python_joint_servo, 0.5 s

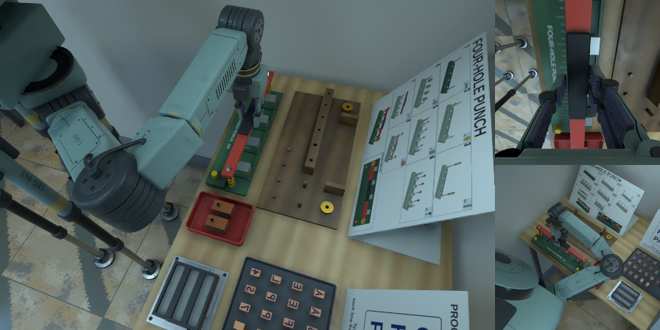R joints 46 105 -77 121 -71 93 -4, 603 120 97, 0 0 -100, 99 -14 0, 30. Torso joints 593. Base. Camera 729 -376 687, -15 50 -85, 98 18 -7
arm.servo_j([0.797, 1.833, -1.346, 2.114, -1.235, 1.621, -0.078])
arm.gripper.move(0.030)
torso.move(0.593)
base.move(0.000, 0.000, 0.000)

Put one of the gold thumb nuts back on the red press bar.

arm.servo_j([0.804, 1.856, -1.299, 2.075, -1.194, 1.659, -0.118])
arm.gripper.move(0.042)
